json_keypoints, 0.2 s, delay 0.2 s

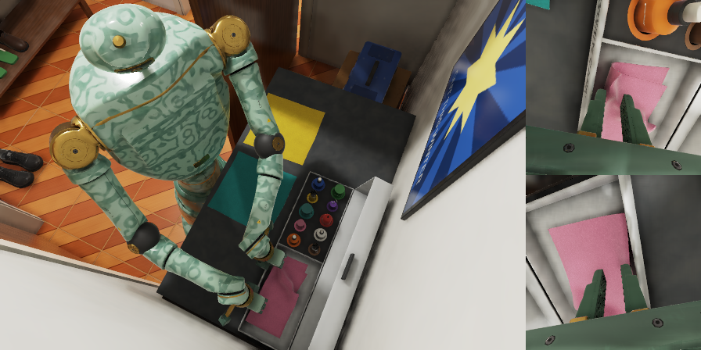R 580 -144 48, 31 14 -94, -86 -38 -34, 20. L 519 -13 47, 30 14 -94, 86 39 33, 20. Base. Camera 657 -117 1299, -30 20 -93, 65 76 -5
{"right": {"points": [542.6, -160.4, 160.5, 597.0, -135.9, 54.4, 562.5, -151.3, 40.8]}, "left": {"points": [482.6, -29.0, 160.2, 536.1, -4.8, 53.7, 502.0, -20.3, 40.5]}, "base": [0.0, 0.0, 0.000]}

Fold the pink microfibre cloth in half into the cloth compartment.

{"right": {"points": [542.3, -159.3, 167.4, 596.7, -134.8, 61.4, 562.2, -150.2, 47.7]}, "left": {"points": [483.3, -29.2, 167.8, 536.7, -4.8, 61.3, 502.6, -20.4, 48.1]}}
